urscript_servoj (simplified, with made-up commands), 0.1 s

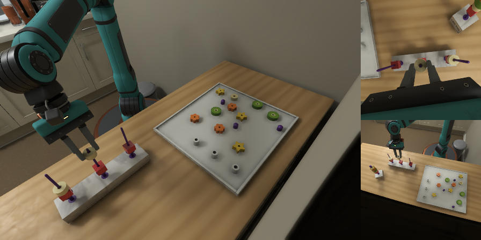R joints 37 -3 103 16 68 127, 580 -325 159, 34 7 -94, 19 -98 0, 29. Camera 975 -306 540, -58 42 -70, 63 77 -6
servoj([0.6531, -0.0607, 1.7954, 0.2823, 1.1832, 2.2167])
rq_move(187)

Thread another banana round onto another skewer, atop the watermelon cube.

servoj([0.6532, -0.0538, 1.8593, 0.2907, 1.1154, 2.1956])
rq_move(190)
